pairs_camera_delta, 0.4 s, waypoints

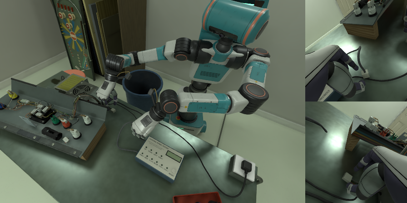R -215 23 720, 6 73 68, -58 58 -58, 16, tips 15 23 122, 15 71 123, 6 36 87, -9 31 78, -18 32 70. L -65 126 641, -19 45 87, 77 -48 41, 13, tips 15 -25 122, 15 -70 123, 6 -37 87, -9 -31 78, -19 -32 70. Camera 601, 6 -66 -75

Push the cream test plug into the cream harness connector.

R: position x=+3 y=+17 z=+13 rotation rx=+0.4 ry=-0.4 rz=-0.4 grip=-9 thumb thumb_x=+0 thumb_y=+6 thumb_z=+0 index index_x=+0 index_y=-8 index_z=-1 middle middle_x=+1 middle_y=+0 middle_z=-1 ring ring_x=+1 ring_y=+0 ring_z=+0 little little_x=+1 little_y=+0 little_z=+1 | L: position x=-11 y=+0 z=+18 rotation rx=-0.3 ry=+0.1 rz=-0.3 grip=-8 thumb thumb_x=+0 thumb_y=-5 thumb_z=+0 index index_x=+0 index_y=+5 index_z=+0 middle middle_x=+0 middle_y=+0 middle_z=+0 ring ring_x=+0 ring_y=+0 ring_z=-1 little little_x=+0 little_y=+0 little_z=+0
